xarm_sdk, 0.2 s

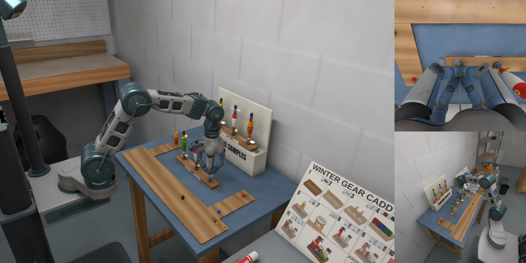R 523 -276 76, 0 0 -100, 70 72 0, 7, tips 0 -12 157, 13 0 158, 0 13 157, -14 0 158. Base. Camera -91 -1057 784, 50 72 -47, 82 -57 1
arm.set_servo_cartesian([523.1, -276.0, 75.9, -179.9, 0.0, 135.9])
arm.set_gripper_position(35)
arm.move_thumb(0.0, -12.5, 157.5)
arm.move_index(13.4, 0.0, 157.8)
arm.move_middle(0.0, 13.1, 156.9)
arm.move_ring(-13.8, 0.0, 157.6)
base.move(0.0, 0.0, 0.0)

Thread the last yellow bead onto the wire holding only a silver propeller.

arm.set_servo_cartesian([522.1, -275.7, 74.0, -180.0, 0.2, 135.9])
arm.set_gripper_position(0)
arm.move_thumb(0.0, -7.1, 154.3)
arm.move_index(4.6, 0.0, 153.7)
arm.move_middle(0.0, 6.7, 153.2)
arm.move_ring(-4.7, 0.0, 153.3)
